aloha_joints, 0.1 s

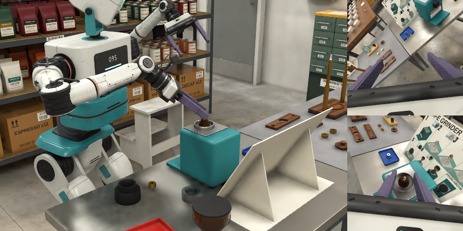R joints 91 43 -82 116 -119 59 46, 554 -42 232, 62 44 -64, 58 -81 0, 48. L joints 106 132 -61 126 128 -82 130, 274 434 344, 72 -31 -62, -62 -67 -39, 128. Torso joints 267. Base. Camera 1128 -1237 729, -47 81 -36, 87 50 -1
[1.856, 2.296, -1.056, 2.192, 2.226, -1.424, 2.275, 1.00, 1.583, 0.744, -1.427, 2.029, -2.083, 1.036, 0.798, 0.38, 0.267, 0.000, 0.000, 0.000]

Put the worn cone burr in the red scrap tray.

[1.857, 2.297, -1.058, 2.193, 2.226, -1.423, 2.274, 1.00, 1.545, 0.741, -1.445, 2.028, -2.139, 1.008, 0.813, 0.38, 0.268, 0.000, 0.000, 0.000]
